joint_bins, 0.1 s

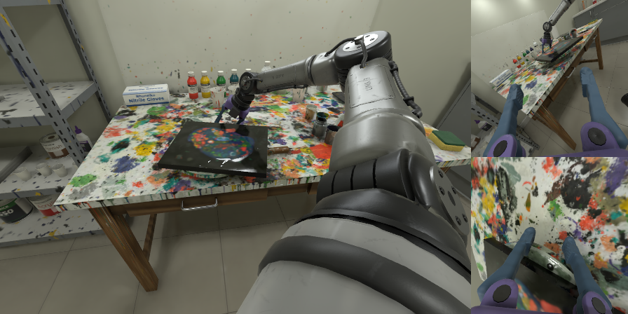R joints -48 108 22 74 -54 40 49, 543 -617 806, 51 10 -85, -79 -35 -51, 50. L joints 42 19 -25 83 -68 75 -75, 535 42 914, -8 -99 -7, -98 10 -19, 100. Torso joints 100. Camera 91 -70 1202, 47 -64 -62, -81 -59 0

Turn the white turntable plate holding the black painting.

123 130 132 126 133 131 120 127 128 128 128 128 128 128 128 255 128
